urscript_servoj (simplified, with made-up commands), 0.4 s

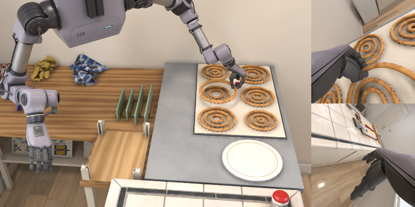R joints -20 22 135 -1 -79 9, 360 -378 252, 0 -29 -96, 100 0 0, 96, tips 15 -12 123, 26 105 124, 5 106 125, -16 106 122, -40 102 103. L joints -44 59 81 21 -34 95, 191 698 75, -5 -13 -99, -36 -92 14, 9, tips 15 -35 124, 21 -59 124, 5 -59 123, -12 -42 56, -28 -39 52. Torso joints 717. Base. Camera 1481 -555 1253, -70 41 -59, 53 85 -3
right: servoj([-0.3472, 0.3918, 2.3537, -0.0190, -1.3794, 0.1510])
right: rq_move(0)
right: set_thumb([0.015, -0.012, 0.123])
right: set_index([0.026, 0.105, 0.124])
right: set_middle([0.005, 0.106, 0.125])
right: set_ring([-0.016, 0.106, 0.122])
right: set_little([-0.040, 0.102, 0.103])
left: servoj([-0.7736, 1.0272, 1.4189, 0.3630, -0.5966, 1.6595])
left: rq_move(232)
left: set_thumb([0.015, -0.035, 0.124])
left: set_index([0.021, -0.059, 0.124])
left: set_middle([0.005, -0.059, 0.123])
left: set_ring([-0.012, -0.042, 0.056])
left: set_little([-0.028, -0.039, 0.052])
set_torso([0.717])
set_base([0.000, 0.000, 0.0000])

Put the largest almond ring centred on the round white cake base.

right: servoj([-0.3476, 0.3928, 2.3537, -0.0190, -1.3791, 0.1519])
left: servoj([-0.5379, 0.8604, 1.5732, 0.2801, -0.9770, 1.6119])
left: rq_move(255)
left: set_thumb([0.017, -0.051, 0.118])
left: set_index([0.021, -0.053, 0.122])
left: set_middle([0.005, -0.054, 0.121])
left: set_little([-0.027, -0.040, 0.051])
set_base([0.000, 0.000, -0.0002])
